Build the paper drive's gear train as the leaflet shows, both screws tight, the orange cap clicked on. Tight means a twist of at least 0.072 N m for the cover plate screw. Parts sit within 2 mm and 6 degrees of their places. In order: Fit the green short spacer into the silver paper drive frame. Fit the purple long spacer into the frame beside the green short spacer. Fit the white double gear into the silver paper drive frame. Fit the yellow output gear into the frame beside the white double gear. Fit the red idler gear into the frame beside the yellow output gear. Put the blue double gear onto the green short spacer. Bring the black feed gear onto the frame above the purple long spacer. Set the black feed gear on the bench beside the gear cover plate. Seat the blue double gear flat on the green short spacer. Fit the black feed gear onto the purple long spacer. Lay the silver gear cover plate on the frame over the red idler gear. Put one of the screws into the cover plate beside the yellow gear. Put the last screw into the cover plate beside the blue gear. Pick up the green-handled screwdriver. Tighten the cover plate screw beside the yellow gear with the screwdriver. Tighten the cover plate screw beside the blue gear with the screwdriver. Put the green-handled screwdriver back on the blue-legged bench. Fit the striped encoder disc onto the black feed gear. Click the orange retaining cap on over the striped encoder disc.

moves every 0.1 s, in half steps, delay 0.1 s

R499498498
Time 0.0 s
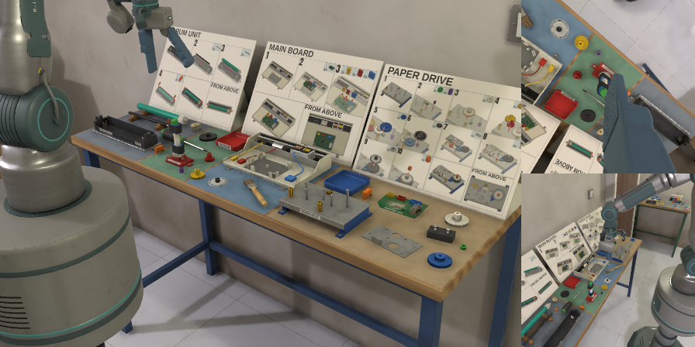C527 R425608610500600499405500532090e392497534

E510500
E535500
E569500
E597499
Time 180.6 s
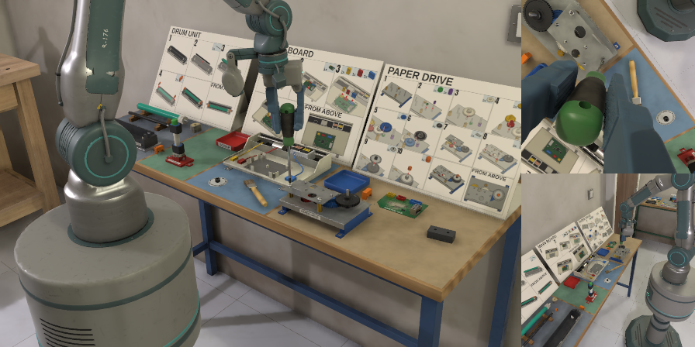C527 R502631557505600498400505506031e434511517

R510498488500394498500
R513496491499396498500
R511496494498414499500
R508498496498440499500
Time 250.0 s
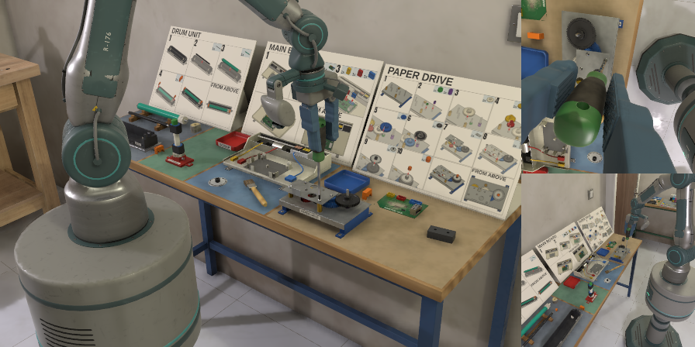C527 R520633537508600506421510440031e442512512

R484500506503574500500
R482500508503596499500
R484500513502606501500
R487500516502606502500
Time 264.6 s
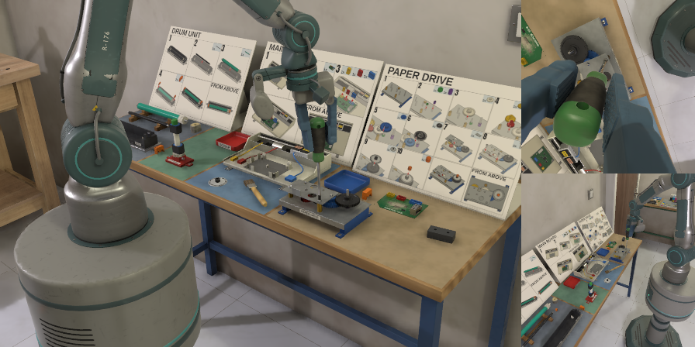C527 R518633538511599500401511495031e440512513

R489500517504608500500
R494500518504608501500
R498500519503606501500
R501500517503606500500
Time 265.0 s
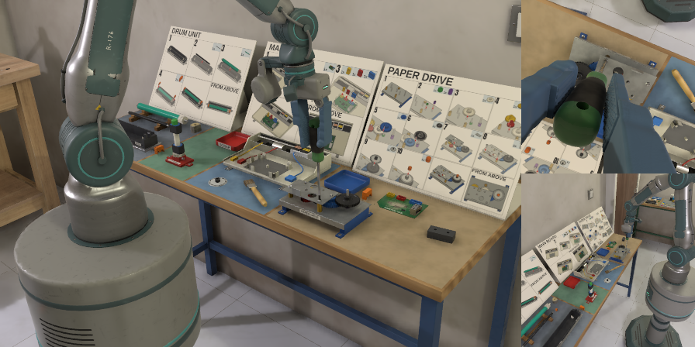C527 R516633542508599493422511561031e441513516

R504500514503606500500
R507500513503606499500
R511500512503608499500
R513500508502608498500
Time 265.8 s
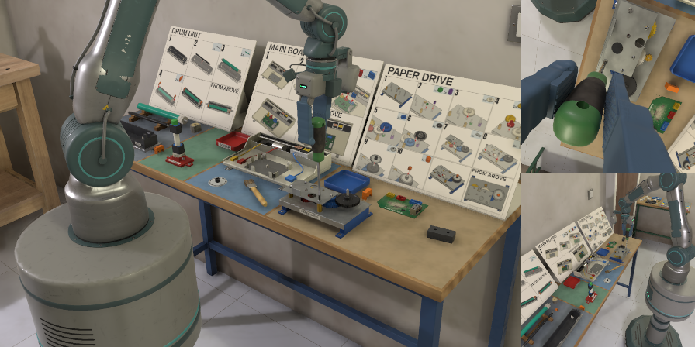C527 R521633547493599493564510576031e453517520

R513502490500606500500
R512502486497606501500
R507502483498606501500
R503502480500608502500
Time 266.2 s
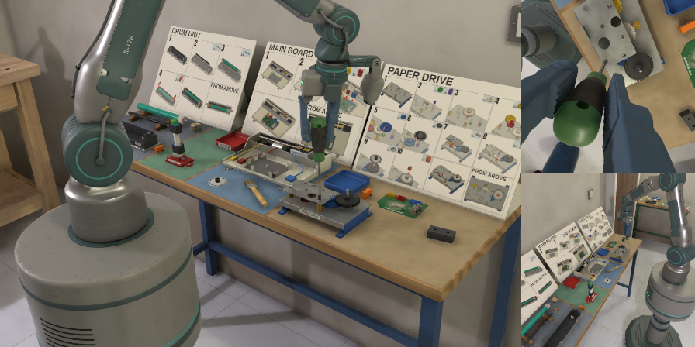C527 R525633545490599500599510506031e456519519

R499500480500608502500
R497500480501604502500
R495500484499584503500
R495500488500560503500
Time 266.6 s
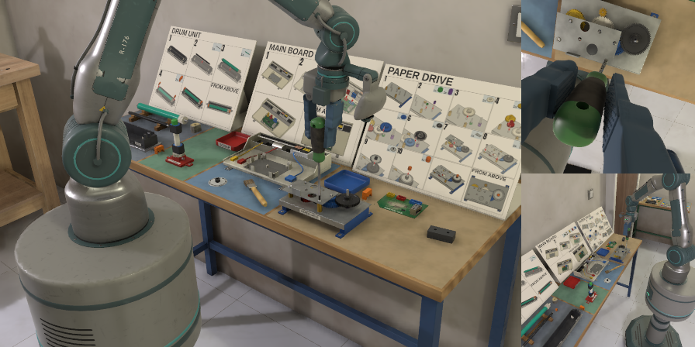C527 R526633541494599508568510427031e454517515

R495500493499532502500
hold
hold
R496496500
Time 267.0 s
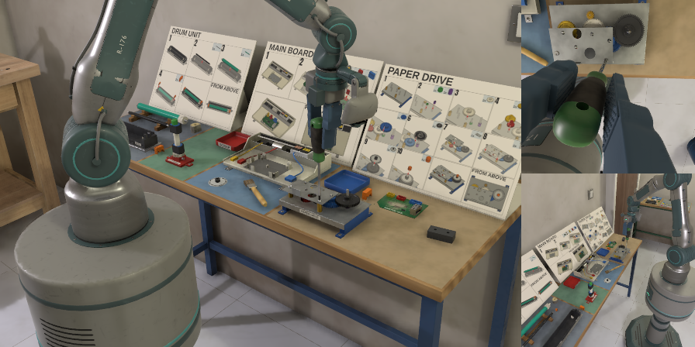C527 R526633540495599509551510415031e453517514

R496492500
R497488498
R498488499502496501500
R499492502502478501500
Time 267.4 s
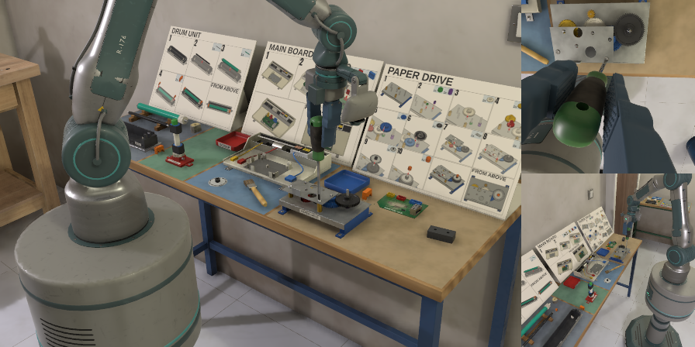C527 R526632540495599509552510415031e452516514

R499496506500454500500
R498496513498426499500
R495496517498404499500
R493498516500396500500
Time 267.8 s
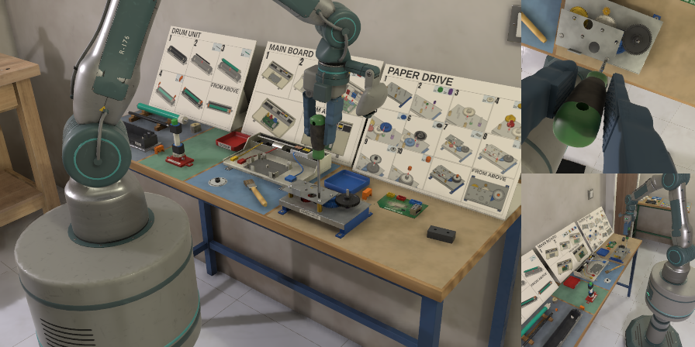C527 R526632542491599505582510444031e454517515

R490498515502394499500
R484496511500394500500
R483496510500394500500
R483496508500396500500
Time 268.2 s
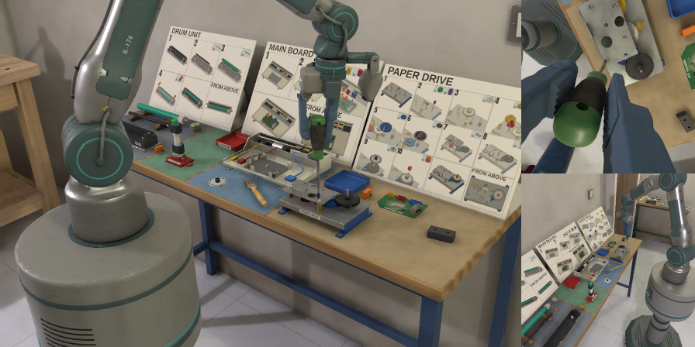C527 R524632546490599498597511521031e455518519

R482498505500394500500
R479496500500394500500
R479496497500394500500
R480496493500394500500
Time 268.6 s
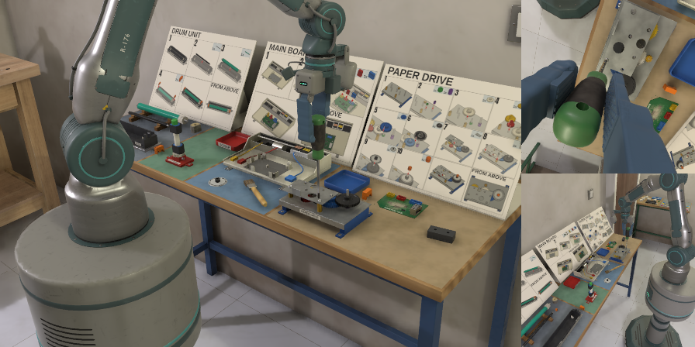C527 R521632547494599491552511585031e451517520

R482496491500394500500
R484498487500394500500
R485498485498394500500
R489496482498394500500
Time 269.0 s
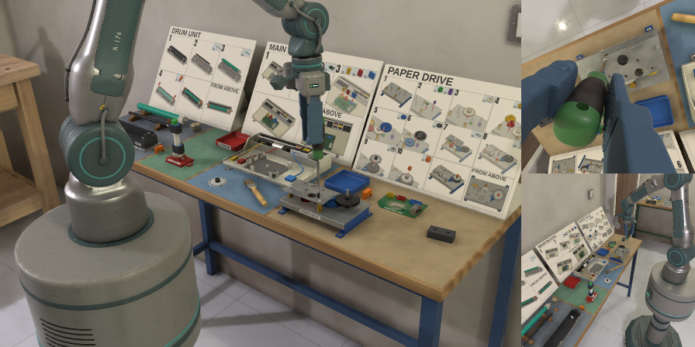C527 R517632545502599490475510596031e445514518

R492496482498394499500
R497496479498394499500
R501496482499394499500
R505496482500394500500
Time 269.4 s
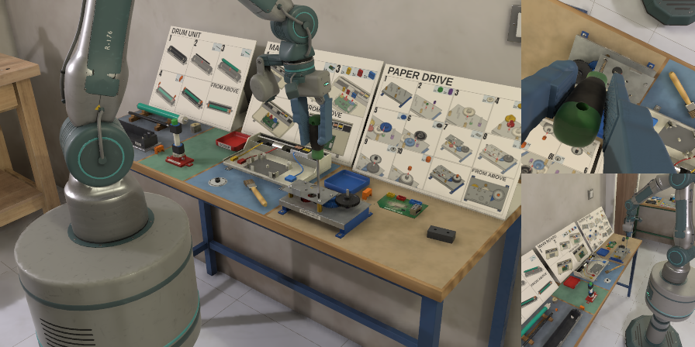C527 R517632541509599495413511548031e440512515

R507498482500394500500
R511498483498394498500
R512496488498398498500
R509496494498416500500
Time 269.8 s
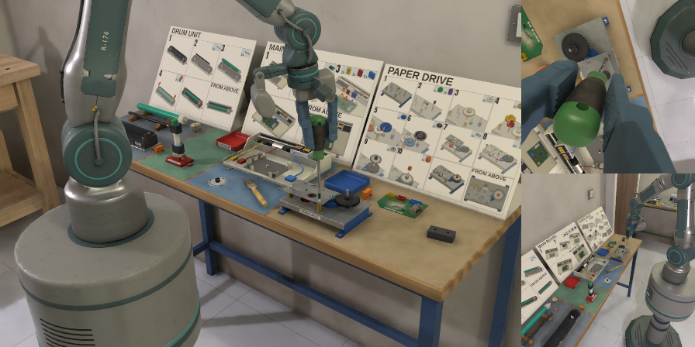C527 R519632538510599503405510471031e439512512

R506498496498438499500
R502498497501466498500
R500498497
hold
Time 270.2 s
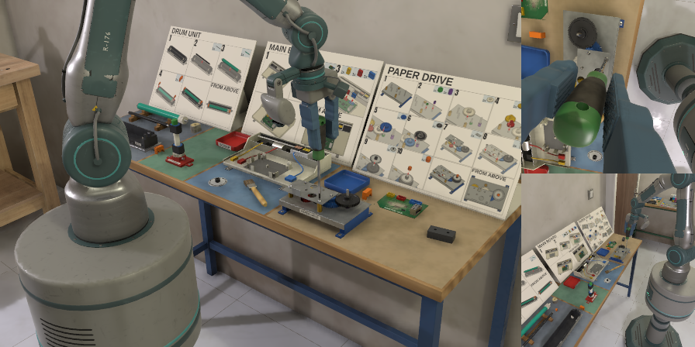C527 R521632537508599507423511437031e441512512

hold
R496500499500500500500
R496504499
R496506499
R497504500500502500500
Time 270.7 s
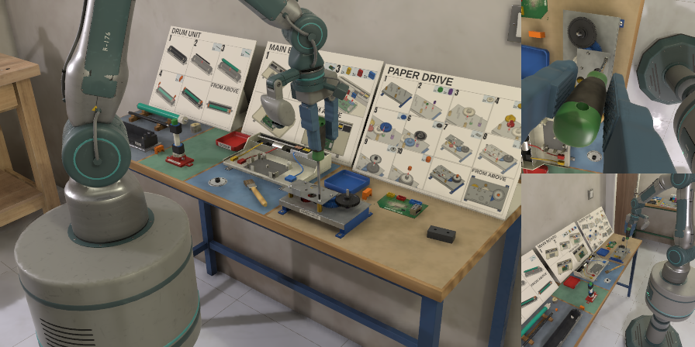C527 R520633537508599507423511438031e441512512

R493502499500520500500
R489500501502544501500
R485500504502572501500
R484500507502594501500
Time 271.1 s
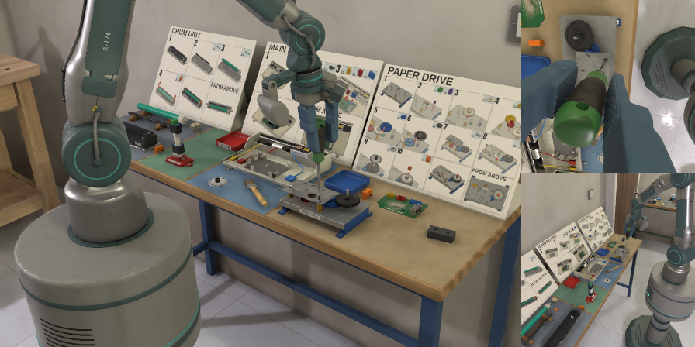C527 R520634537510599505414511451031e441512512

R485500511502602501500
R487500514502604500500
R490500516502604502500
R493500516504604501500
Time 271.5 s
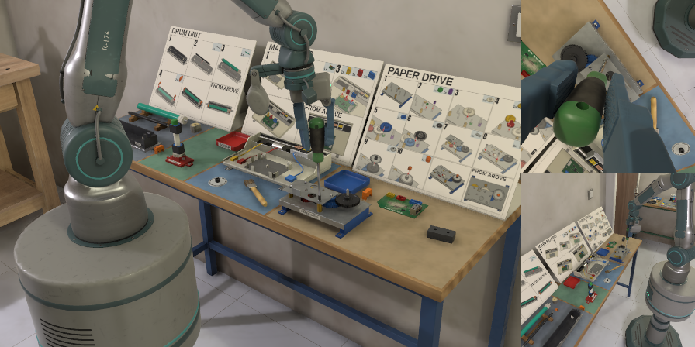C527 R517634540511599497403511522031e440512514

R497500517504604500500
R499500516503604500500
R502500516503604500500
R506500513503604499500
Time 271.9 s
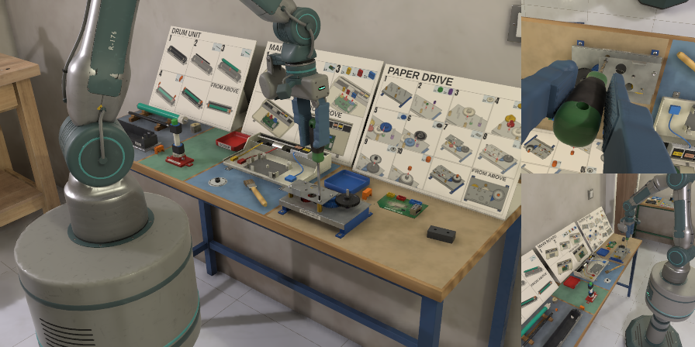C527 R517634543506599491447511584031e443514517

R508500512502604501500
R511500508502604500500
R512500506500604498500
R513500501500600498500
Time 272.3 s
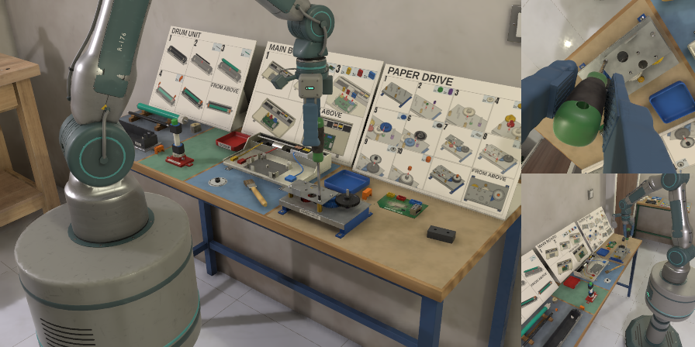C527 R519633546497599490522511597031e449516520

R511500500500582500500
R507500495500560500500
R502500496499532499500
hold
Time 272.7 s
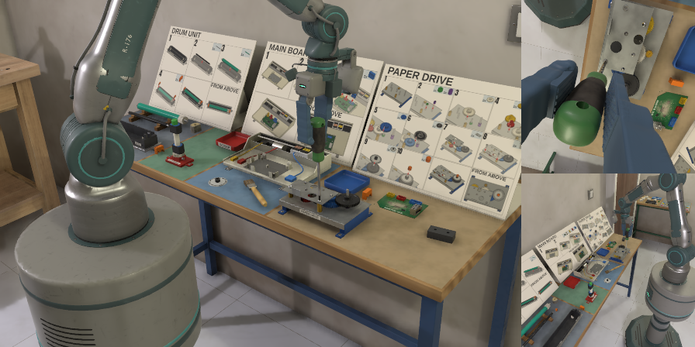C527 R522633547492599493574510566031e453518520

hold
R497500497499500502500
hold
hold
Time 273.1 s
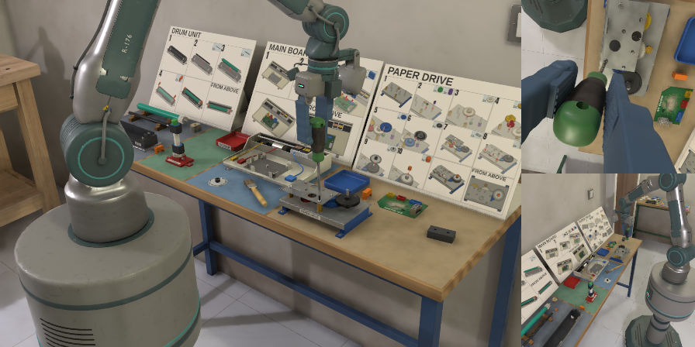C527 R522633547492599493577510563031e453518520

R498500496500514500500
R501500496500532500500
R505502494499550502500
R506502494499560502500
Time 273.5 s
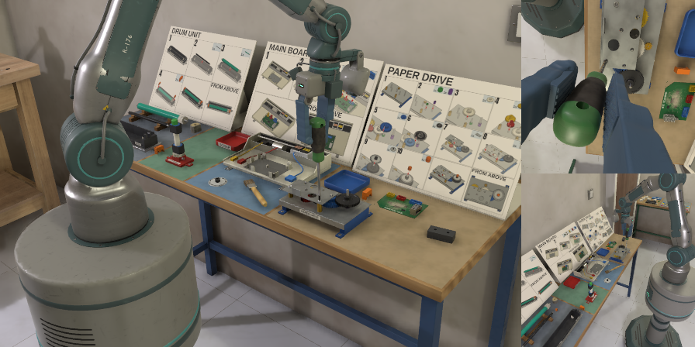C527 R523633547492600495584510554031e454518520

R504502493499554502500
R500502494498540499500
R497502495498520499500
hold
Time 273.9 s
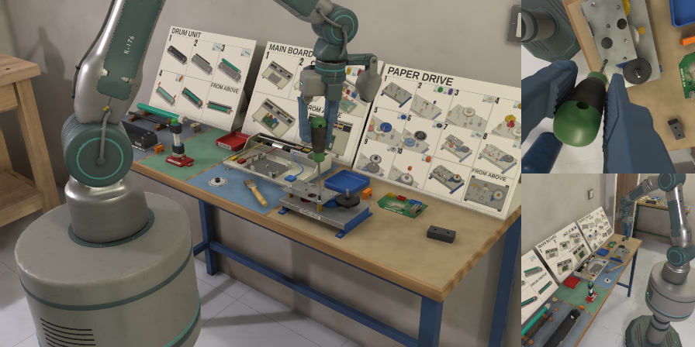C527 R525633546490599498598510519031e456519519

R497502495500502502500
hold
hold
R497502495498514500500
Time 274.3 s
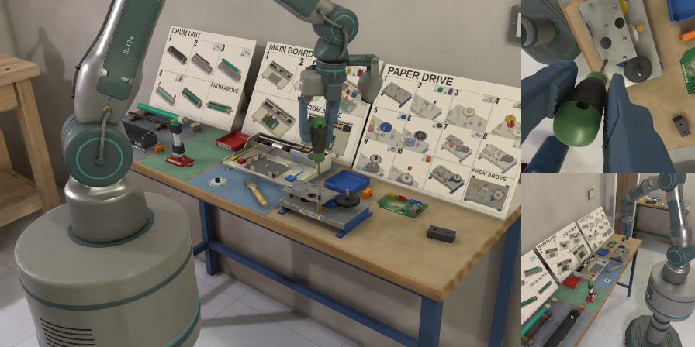C527 R525633546490599499598510516031e456519519

R497502493498530500500
R499502492500534502500
R498502492500532502500
R498502494498522502500
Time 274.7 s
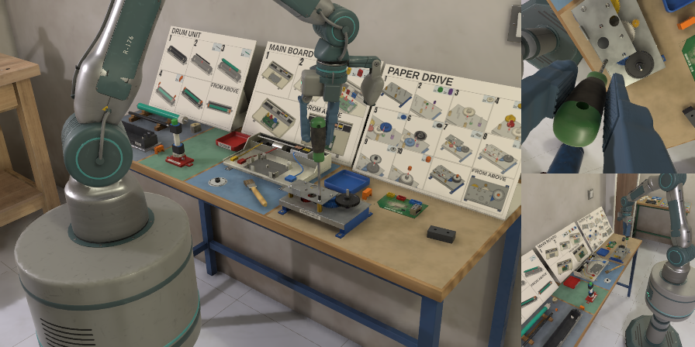C527 R525633545490599501599510499031e456519518

hold
hold
R494500499498492500500
R492498501498486500500
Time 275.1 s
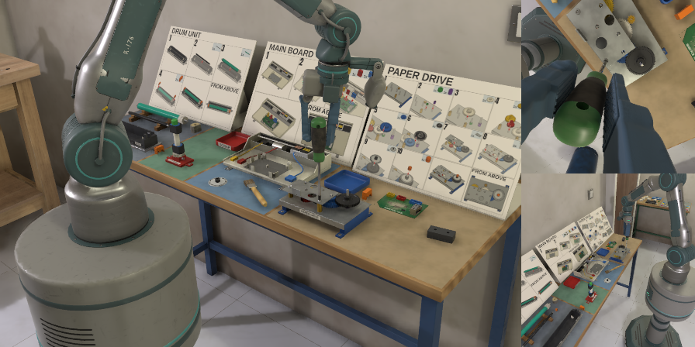C527 R526633545490599501599510490031e456519518

R494496500
R496492498500496502500
R496488496
R496488498
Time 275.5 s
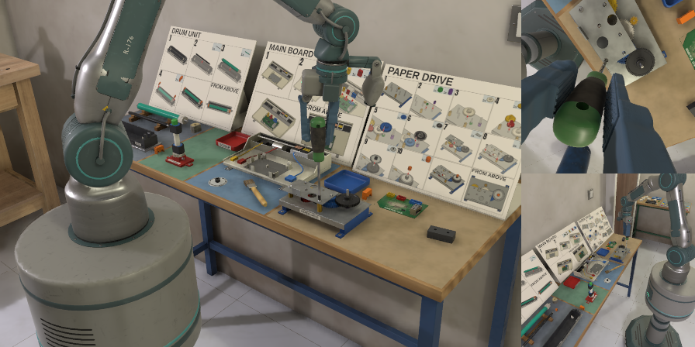C527 R525633545490599500599510497031e456518518

R498490500
hold
hold
hold
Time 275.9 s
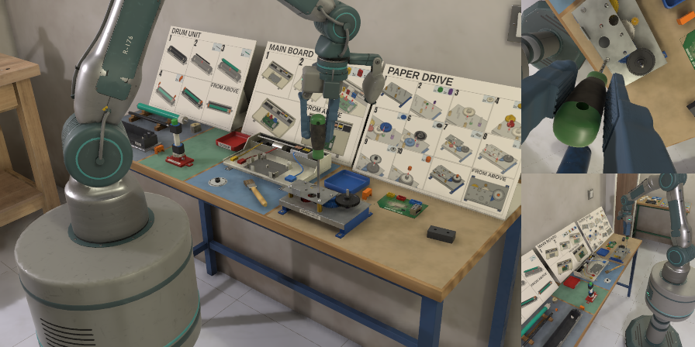C527 R525632545489599500599511497031e455518518

R492478504500492500500
R484458514502482500500
R466450538502458498500
R450458560504432498500
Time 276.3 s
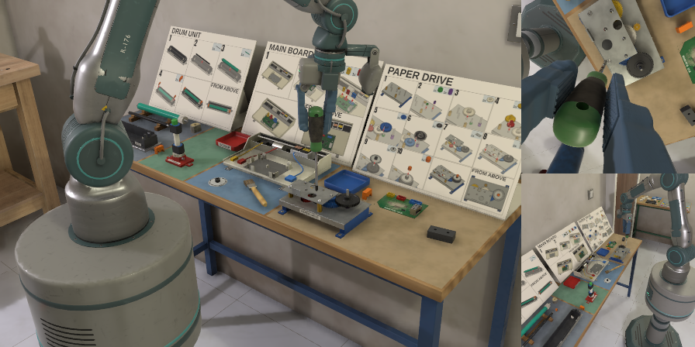C527 R523626548490599500599510507031e453517518

R439474574504416501500
R437490579506410502500
R436498580505410503500
R433498578506410502500
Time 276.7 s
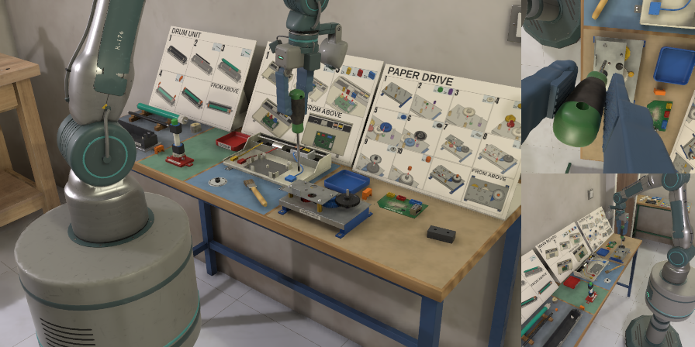C527 R511622564491600496575509565031e445515522

R434498578506410503500
R435496578506408505500
R435498580505408506500
R436498580503410505500
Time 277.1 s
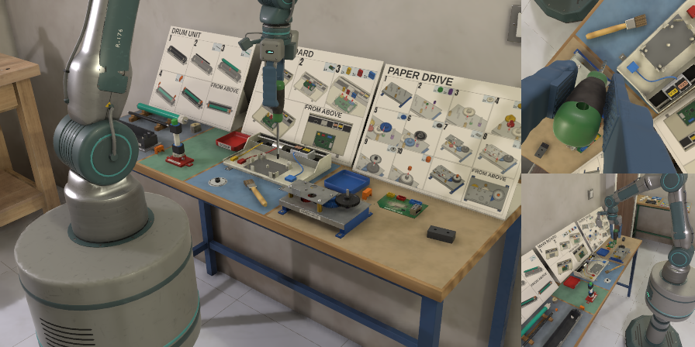C527 R497622581492599494515507599031e440515527

R435498579502410506500
R436498580501410506500
R436498580500410506500
R436498578499410506500
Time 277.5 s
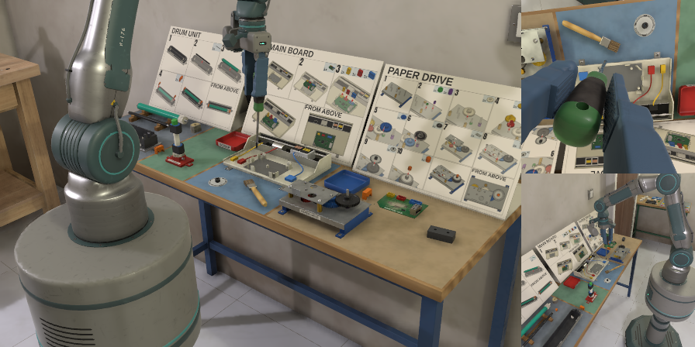C527 R484622599494599489449506586031e438516536

R437498578498410506500
R437500579497410506500
R438510576498410504500
R441524573497412503500
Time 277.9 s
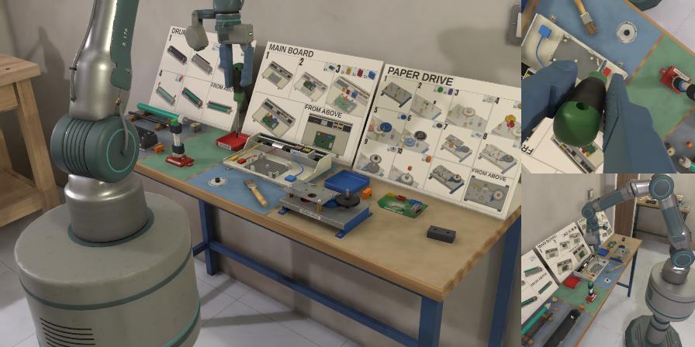C527 R471623617499599484406504533031e435520547

R443538573497416503500
R444550573496418502500
R445554572496418502500
R445554569496420501500
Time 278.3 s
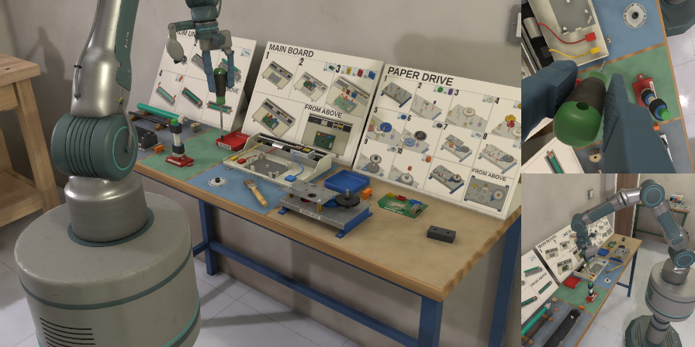C527 R459632633507598482405502470031e430527560

R450552564498426499500
R458550554500436500500
R470548535502462504500
R476546521507488507500
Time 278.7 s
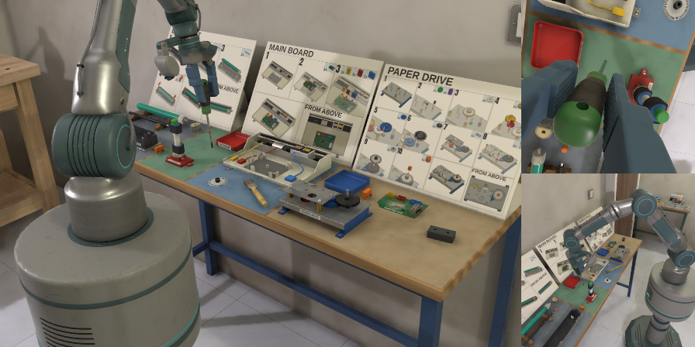C527 R448644647515598486433500426031e425535572

R469540522512500513500
R457532530514502517500
R451542532513502518500
R453550531510500515500
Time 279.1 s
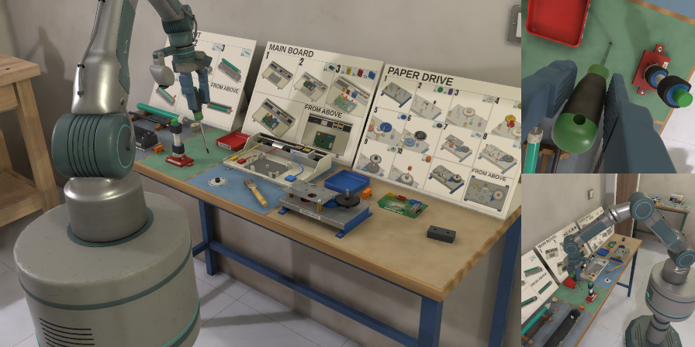C527 R440651653507600495434501425032e424538575

R459556526506502510500
R463562519502502506500
R469564513
R468552518
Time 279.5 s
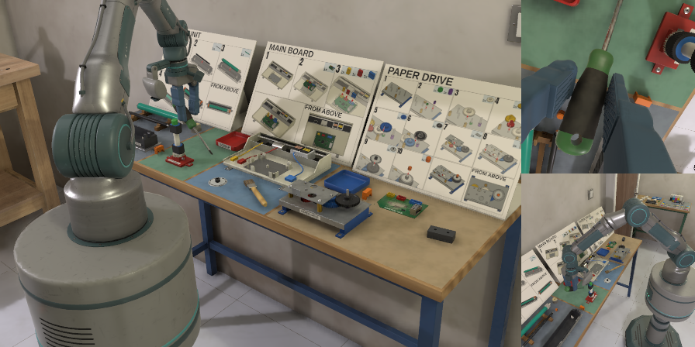C527 R431663660500600499434500425032e422544581

R472552514
R477554510
R484548506
R490538504
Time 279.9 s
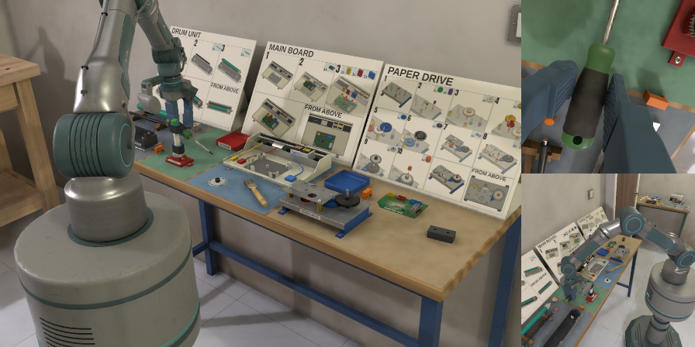C527 R425675663500600499434500425031e419552587

R494532500
R496528498
R497516497
hold
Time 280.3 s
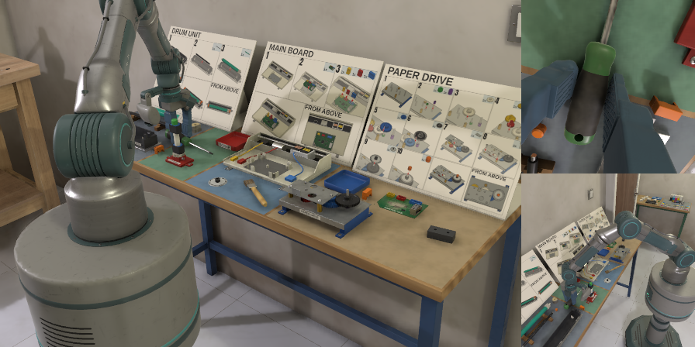C527 R423682664500600499434500425031e418557590

hold
R502496499
hold
hold
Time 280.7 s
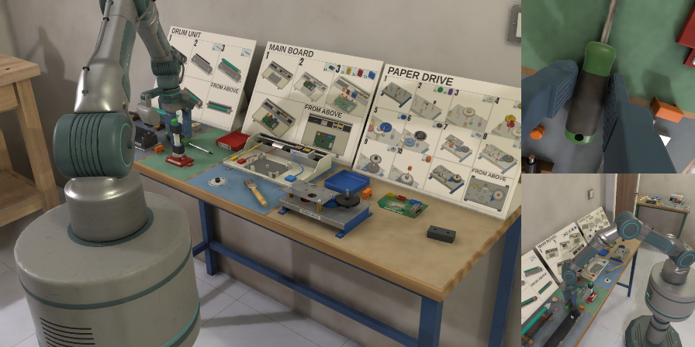C527 R423683664500600500434500425031e418557590

R500498497500500500513
hold
hold
hold
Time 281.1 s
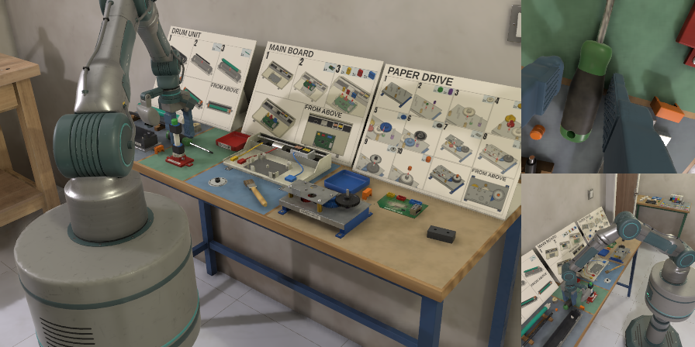C527 R423683664500600500434500425044e418558591

hold
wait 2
R503498497
R505498496
hold
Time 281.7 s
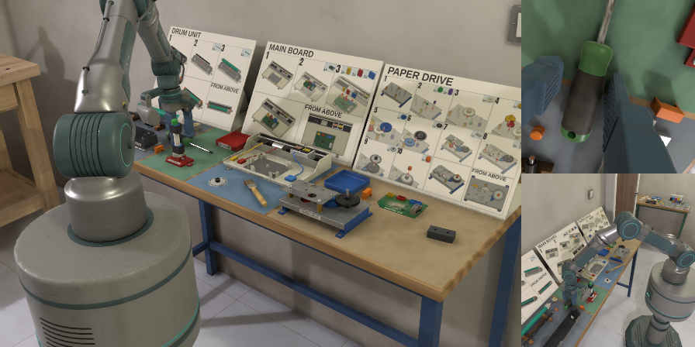C527 R423683664500600500434500425044e418558591

R503496497
hold
hold
R498480494
R496460490
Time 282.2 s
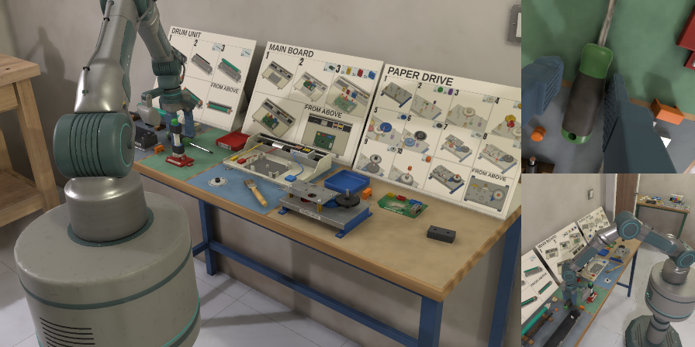C527 R424683664500600500434500425044e418557591

R498440491
R502426493500500500497
R508412485497496497500
R514404477495492494493
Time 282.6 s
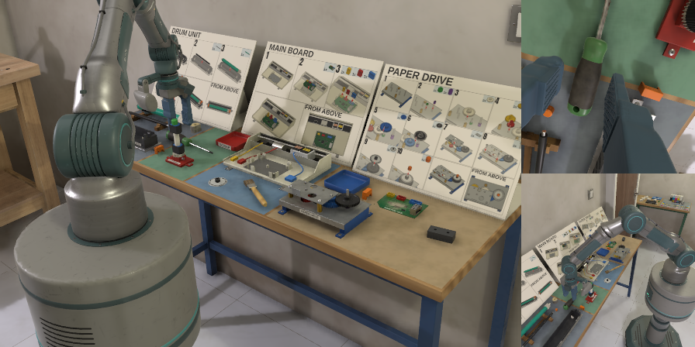C527 R423671663500600500434500425044e418550586

R516400473491492492500
R517400468490492490500
R525414457488488489500
R533434444483482485500
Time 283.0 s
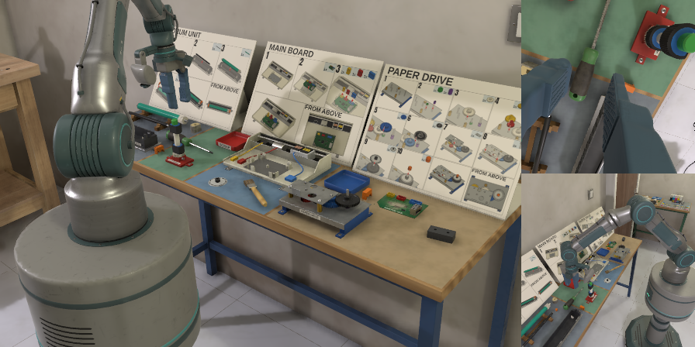C527 R427648656507600494439499421037e417540577

R544464425479476478500
R553486411475472471500
R557496405476470468500
R558496404476470467500
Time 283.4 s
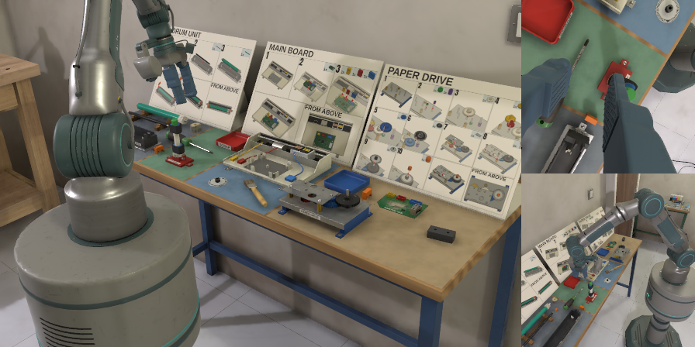C527 R437641640526595482455496411037e416533570

R559496403477470464500
R559496403480468463500
R559496405483468464500
R557498409485470462500
